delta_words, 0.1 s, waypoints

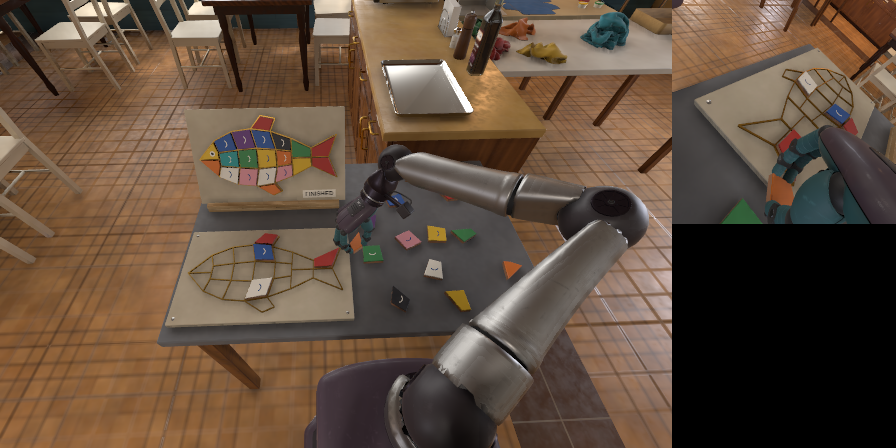R 51 637 433, 12 99 -6, -94 9 -33, 24, tips 15 26 124, 24 65 125, 6 65 126, -10 42 56, -22 42 51. Base. Head -3 52. Camera 704, 0 79 62, 100 0 0

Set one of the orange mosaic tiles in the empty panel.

R left 80 near 50 tipnear 1 ccw 35 tipright 2 close 14t501513497i500494498m500492497r500500500l500500500 B500500500 E499500
